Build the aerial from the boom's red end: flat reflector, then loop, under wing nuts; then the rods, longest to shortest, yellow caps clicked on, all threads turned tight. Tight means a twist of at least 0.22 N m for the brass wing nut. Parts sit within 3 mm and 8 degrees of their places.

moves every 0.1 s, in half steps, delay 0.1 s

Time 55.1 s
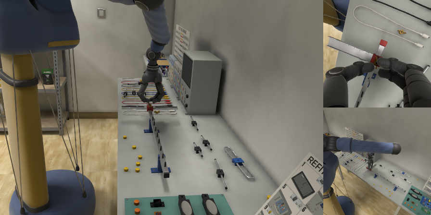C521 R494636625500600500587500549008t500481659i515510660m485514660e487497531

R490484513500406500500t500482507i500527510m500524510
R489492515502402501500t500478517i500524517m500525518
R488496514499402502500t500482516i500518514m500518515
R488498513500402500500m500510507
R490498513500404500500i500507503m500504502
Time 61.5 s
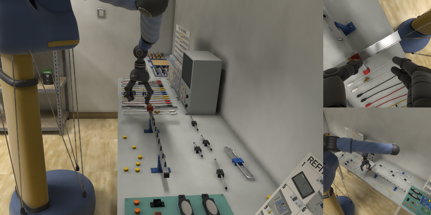C521 R478637632500600500411500546078t500450677i515550678m485550678e490503535

R509496510
R508496508t500497499
R509498504
R511498505t500496500
R509498504
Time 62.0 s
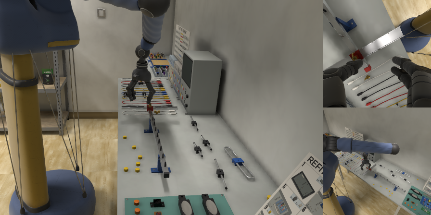C521 R481637634500600500411500545077t500450676i515550678m485550678e492504537

R510498502t500496500
R510498497t500495500
R510498496t500494500
R510498496t500493501
R511498494t500492501
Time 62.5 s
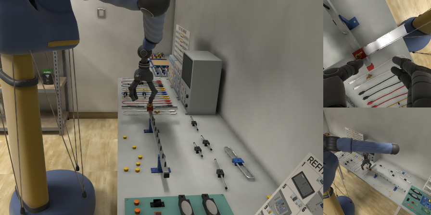C521 R484637634500600500411500545076t500451676i515550678m485550678e492504537

R508496492t500493500
R504496491t500494500
R505498489
R505498487
R503498488t500498500
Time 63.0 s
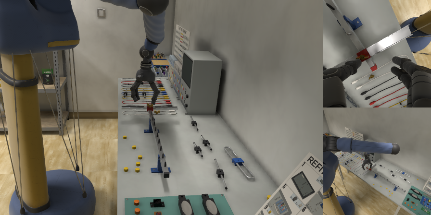C521 R486637632500600500411500545082t500445677i515550678m485550678e491502536

R500498489t500499500
R498498488
R496498488t500501500
R496496488
R496496488t500502500
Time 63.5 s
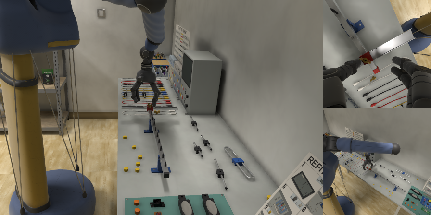C521 R487637629500600500411500545083t500445677i515550678m485550678e489500534

R494498489t500503500
R490498492
R488498493t500504500
R489498491
R490496492
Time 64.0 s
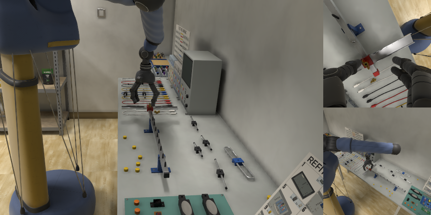C521 R486637626501600500411500545081t500446677i515550678m485550678e487498532

R488496493t500503499
R486498497
R486498498t500503499
R486498498t500503500
R484498498
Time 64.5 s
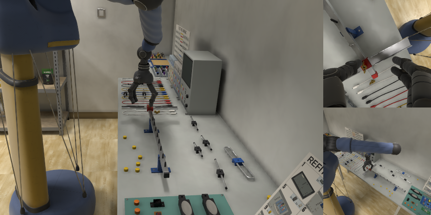C521 R483637625501600500411501545080t500448676i515550678m485550678e486497531

R485498500
R485498505t500503500
R487498505
R487498505t500503501
R487496505
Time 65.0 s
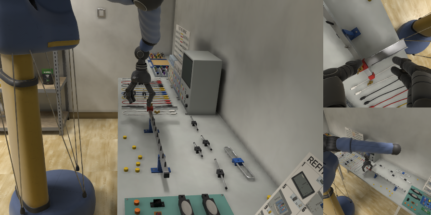C521 R480637625501600500411500545080t500448676i515550678m485550678e486498531

R488496508
R489498511t500503500
R491498511
R493498512
R493498512
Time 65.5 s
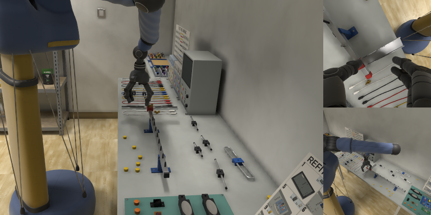C521 R478637627501600500411500545079t500449677i515550678m485550678e487499532

R493498512
R495496511
R497496512
R499498513t500501499
R501498513
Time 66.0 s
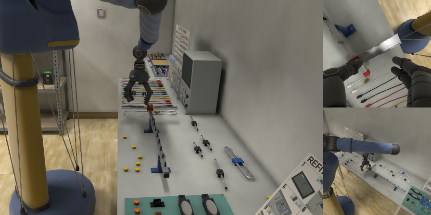C521 R477637630500600500411500545078t500450677i515550678m485550678e489502534

R502498512
R504498510t500499500
R506498511
R506498511
R507496509t500498500
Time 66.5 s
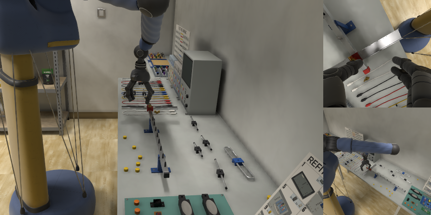C521 R479637633500600500411500546077t500450676i515550678m485550678e491504536

R508496506t500497500
R509498504
R510498502t500496501
R510498502
R510498502t500495501
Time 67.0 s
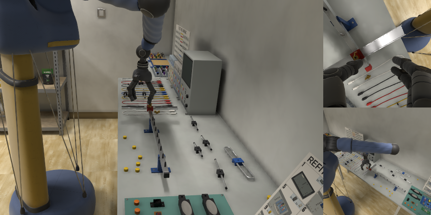C521 R482637634500600500411500545077t500451676i515550678m485550678e492504537

R510498497
R509498495t500493500
R509498493t500493500
R509498493t500493500
R508498492t500494500
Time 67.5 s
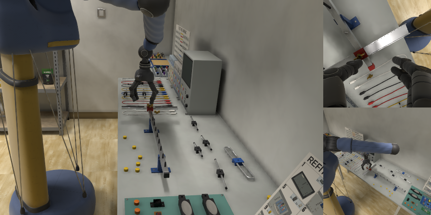C521 R485637634500600500411500545079t500448677i515550678m485550678e491504537

R505498489
R503498488
R501496487
R501496487
R501498487t500499500
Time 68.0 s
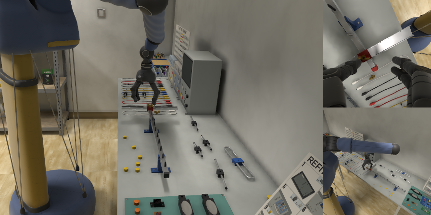C521 R487637631500600500411500545082t500445677i515550678m485550678e490502535

R499498487
R496498488t500501500
R494498489
R494498489t500502500
R494498489t500503500
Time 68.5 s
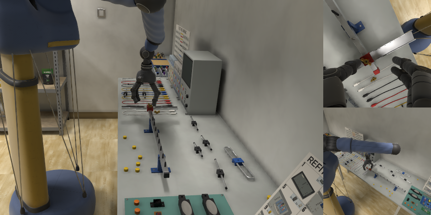C521 R487637628500600500411500545083t500445677i515550678m485550678e488500533

R490498492
R488496493t500504500
R488496493
R488498493t500504500
R488498493t500504500
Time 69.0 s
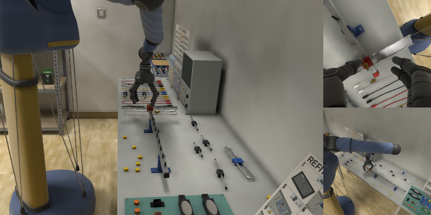C521 R485637626501600500411500545081t500446677i515550678m485550678e487498531

R487498495
R486498498
R485498500t500504500
R484498502
R484496502
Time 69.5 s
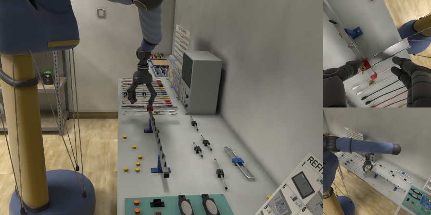C521 R482637625501600500411501545080t500448677i515550678m485550678e486497530

R486496503
R487498505t500503499
R488498508
R488498508
R488498508t500502500
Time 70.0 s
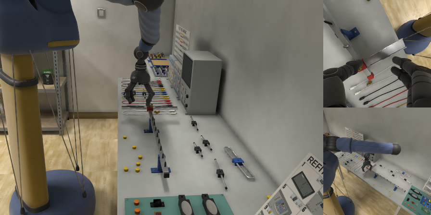C521 R479637626501600500411500545078t500449676i515550678m485550678e487498531

R490498509
R493496512t500501500
R493496512
R493498512
R495498513
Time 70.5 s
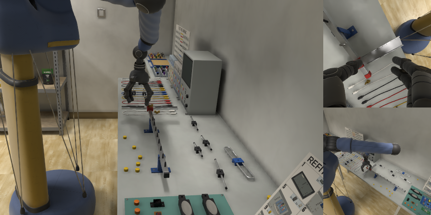C521 R478637628500600500411500545079t500449676i515550678m485550678e488500533

R497498514
R497498512t500501501
R500498511
R502498512t500500501
R502498512
